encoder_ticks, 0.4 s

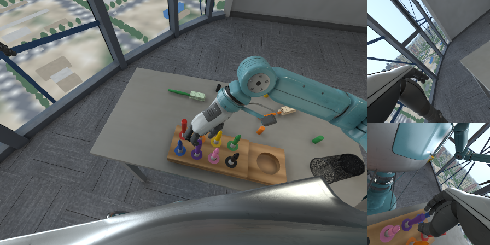R joints 47 47 -56 126 82 -73 -36, 319 -106 175, 1 0 -100, -20 98 -1, 33, tips 15 23 125, 21 70 126, 4 71 126. L joints 44 56 -12 97 60 -76 4, 559 410 308, 14 -3 -99, -98 17 -14, 96, tips 15 12 123, 21 -106 124, 4 -106 125. Torso joints 327. Base. Head -10 60. Camera 127 -12 616, 50 -9 -86, -18 -98 0
2587,2581,1412,3484,2983,1215,1634,33,15,23,125,21,70,126,4,71,126,2550,2681,1909,3152,2729,1185,2097,96,15,12,123,21,-106,124,4,-106,125,327,0,0,2048,1930,2726

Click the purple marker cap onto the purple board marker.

2601,2581,1393,3481,2954,1181,1649,33,15,22,125,21,70,126,4,71,126,2550,2680,1909,3152,2729,1185,2097,96,15,12,123,21,-106,124,4,-106,125,327,0,0,2048,1931,2726
